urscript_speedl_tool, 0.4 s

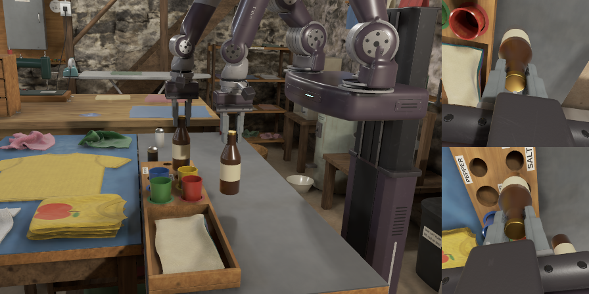R -111 278 1214, 0 100 0, 97 0 22, 26. L 37 278 1042, 1 100 0, 98 -1 21, 27. Base. Camera 486, 1 28 96, 100 -3 0

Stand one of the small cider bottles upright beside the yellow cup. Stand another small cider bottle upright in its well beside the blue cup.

speedl(in_tool([-0.013, -0.056, 0.001, 0.00, 0.00, 0.00]), a=5) # right
rq_move(200) # right
speedl(in_tool([0.000, 0.000, 0.000, 0.00, 0.00, 0.00]), a=5) # left
rq_move(199) # left
set_base([0.000, 0.000, 0.000])
